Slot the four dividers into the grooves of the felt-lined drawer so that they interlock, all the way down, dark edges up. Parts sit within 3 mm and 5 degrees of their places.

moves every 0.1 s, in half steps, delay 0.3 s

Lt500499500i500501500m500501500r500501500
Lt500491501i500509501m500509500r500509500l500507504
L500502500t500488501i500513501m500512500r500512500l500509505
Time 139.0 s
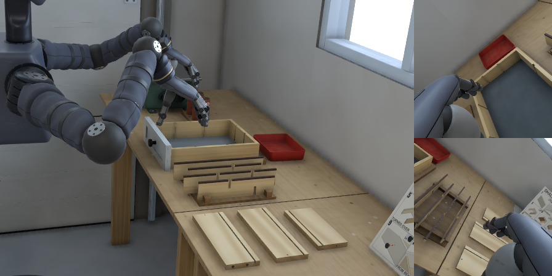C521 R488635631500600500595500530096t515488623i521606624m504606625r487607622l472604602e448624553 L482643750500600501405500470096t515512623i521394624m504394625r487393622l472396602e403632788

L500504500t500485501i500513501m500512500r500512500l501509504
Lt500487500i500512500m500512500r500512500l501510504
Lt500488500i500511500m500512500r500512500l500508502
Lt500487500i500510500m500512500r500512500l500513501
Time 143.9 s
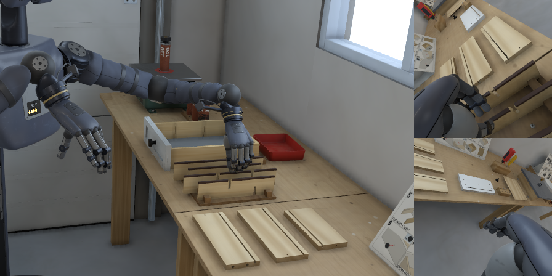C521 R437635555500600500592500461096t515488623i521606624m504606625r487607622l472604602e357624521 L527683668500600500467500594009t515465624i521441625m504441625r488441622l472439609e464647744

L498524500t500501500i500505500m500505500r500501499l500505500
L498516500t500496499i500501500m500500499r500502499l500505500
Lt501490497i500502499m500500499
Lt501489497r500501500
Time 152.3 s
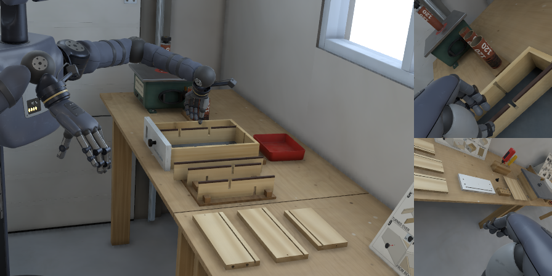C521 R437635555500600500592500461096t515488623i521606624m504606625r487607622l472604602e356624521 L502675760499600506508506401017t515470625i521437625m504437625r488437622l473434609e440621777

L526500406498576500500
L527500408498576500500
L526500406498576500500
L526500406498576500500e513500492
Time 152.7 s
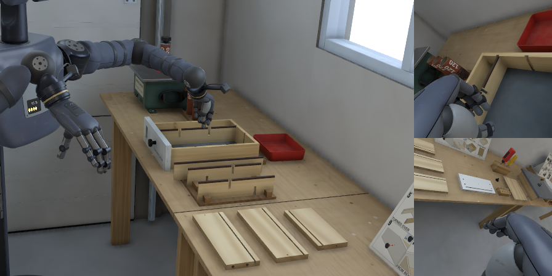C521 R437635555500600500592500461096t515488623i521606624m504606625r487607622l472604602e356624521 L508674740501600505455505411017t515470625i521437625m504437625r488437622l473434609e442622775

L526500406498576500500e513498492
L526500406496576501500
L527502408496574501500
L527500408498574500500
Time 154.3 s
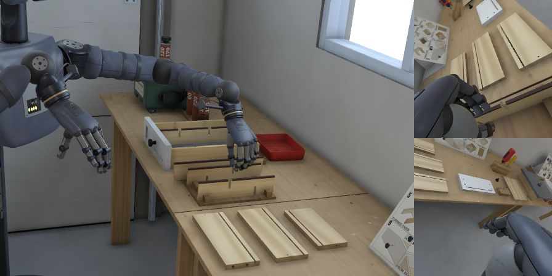C521 R437635554500600500592500461096t515488623i521606624m504606625r487607622l472604602e356623521 L531679659499600500459500591017t515470625i521437625m504437625r488437622l473434609e470632741

hold
hold
hold
L500512500t500494500i500505500m500505500r500505500l499504500
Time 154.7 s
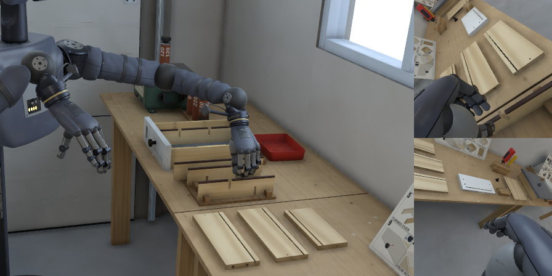C521 R437635555500600500592500461096t515488623i521606624m504606625r487607622l472604602e356623521 L531681656500600500467500594017t515470625i521437625m504437625r488437622l473434609e471633737

L500522500
L500530500t500494500i500506500m500505500r500505500l500504500
L500532500t500495500i500506500m500505500r500505500l500504500
L500530500t500495500i500506500m500505500r500505500l500504500
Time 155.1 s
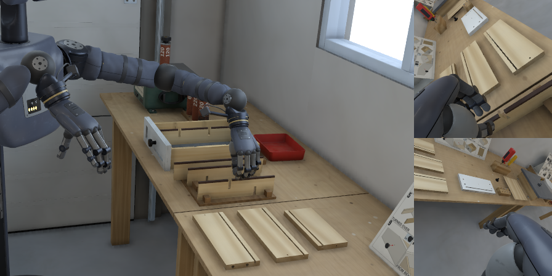C521 R437635555500600500592500461096t515488623i521606624m504606625r487607622l472604602e356623521 L531682656500600500466500594012t515467625i521440626m504440625r488439622l472437609e471634737

L500522502t500500499i500503500m500505500r500505500l500504500
L500512502t501495498i500503499m500500499r500502500l500508500
Lt501489496i500504498m500500499
Lt501489497r500501499
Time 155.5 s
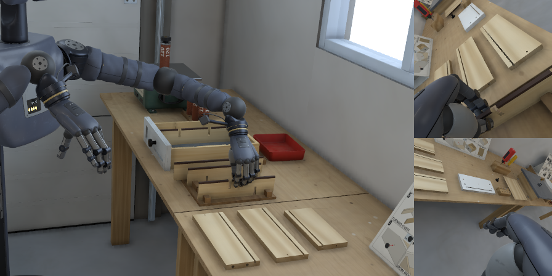C521 R437635555500600500592500461096t515488623i521606624m504606625r487607622l472604602e356623521 L532689656500600500467500594003t515464625i521446626m504446626r488446622l472442609e471637737

Lt501490497l501500500
Li500503499l501501500
Lr500501500l501501500
hold
L500494500
L500480500
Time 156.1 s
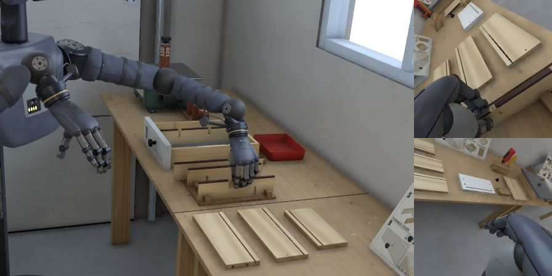C521 R437635555500600500592500461096t515488623i521606624m504606625r487607622l472604602e356623521 L531689657500600500467500594002t515463624i521446626m504445625r487446622l472447610e471637737

L502452498e505472505
L500426500
L499414504500498500500
L496416515500494500500
L492436550500478500500
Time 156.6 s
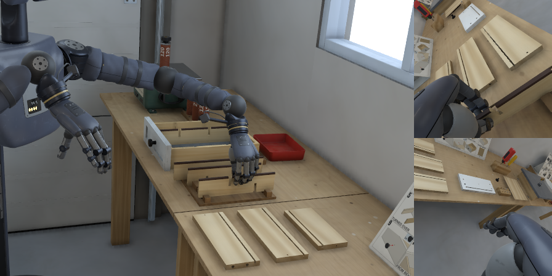C521 R437635555500600500592500461096t515488623i521606624m504606625r487607622l472604602e356624521 L532683657500600500467500594002t515463624i521445626m504445625r487446622l473447610e471632738

L486460586500464502500
L482480611500454502500t500493498i499506498m500502499r500502499
L480492621500448500500
L481500625500444500500
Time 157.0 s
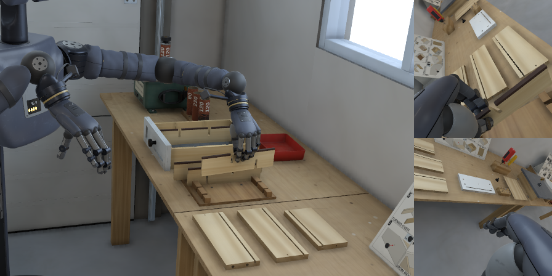C521 R437635554500600500592500461096t515488623i521606624m504606625r487607622l472604602e356624521 L530667664500600500456500590002t516462624i521445626m504445625r487446622l473448609e467626748

L481500625498444502500
L479500625500446502500
L481498623500446500500
L481500623500446500500
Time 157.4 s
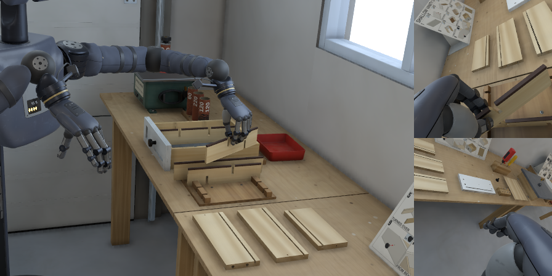C521 R437635555500600500592500461096t515488623i521606624m504606625r487607622l472604602e356624521 L526666691500600500424500565002t515463624i521445626m504445625r487447622l473448609e452623768

L481500625500446502500
L479500625500444502500
L481500623500444500500
L480512619500448500500
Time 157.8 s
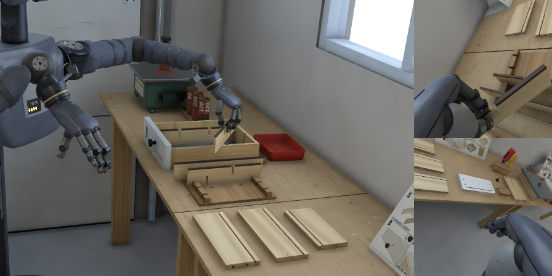C521 R437635555500600500592500461096t515488623i521606624m504606625r487607622l472604602e356624521 L522666718500600499404501529002t515463624i521445626m504446625r487447622l473448609e436618780

L482522609500454502500e454488518
L489526577500466502500e473498511
L495522541500480500500
L499512516
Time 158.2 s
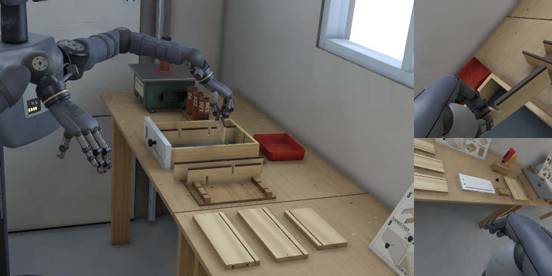C521 R437635555500600500592500461096t515488623i521606624m504606625r487607622l472604602e356624521 L518667745500600499401500489002t515463624i521445626m504446625r487447622l473448609e423613785

hold
L500500498502500500500
hold
hold
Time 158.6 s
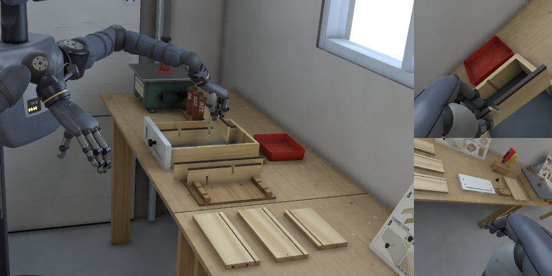C521 R437635555500600500592500461096t515488623i521606624m504606625r487607622l472604602e356624521 L517671754500600498403500476002t515463624i521445626m504446625r487447622l473448609e421613786

hold
Lt499492498r501500500
hold
hold
